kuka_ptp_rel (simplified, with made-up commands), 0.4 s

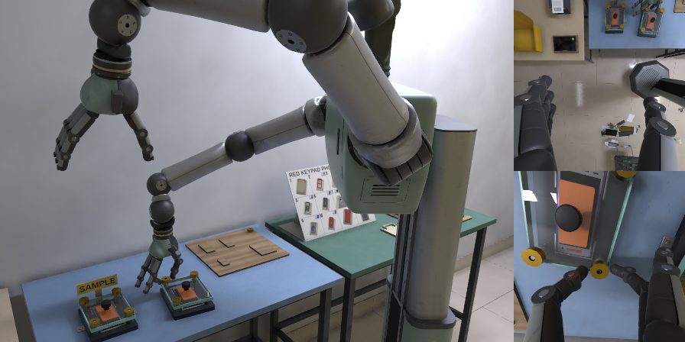R joints 64 26 -84 52 -70 -15 71, 605 -244 844, 0 -1 -100, 74 68 -1, 31, tips 0 -26 145, 23 85 143, 0 23 146, -23 86 142. L joints 143 37 -124 86 -79 39 164, 591 258 1387, 20 -17 -97, -87 -49 -9, 126, tips 0 76 145, 23 -74 147, 0 -74 147, -23 -74 147. Torso joints 882. Base. Camera 337 1012 1588, -2 -96 -29, -100 1 1

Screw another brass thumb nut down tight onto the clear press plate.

R: PTP_REL {A1 5.57, A2 -0.33, A3 -13.65, A4 2.43, A5 4.80, A6 8.71, A7 -44.61}
R: GRIP(22.1)
R: SET_thumb({thumb_x 0.0, thumb_y 5.0, thumb_z 0.1})
R: SET_index({index_x 0.0, index_y 12.1, index_z -9.6})
R: SET_middle({middle_x 0.0, middle_y -4.9, middle_z 0.7})
R: SET_ring({ring_x 0.0, ring_y 12.4, ring_z -10.2})
L: PTP_REL {A1 -0.03, A2 0.04, A3 0.02, A4 0.09, A5 0.05, A6 -0.06, A7 0.07}
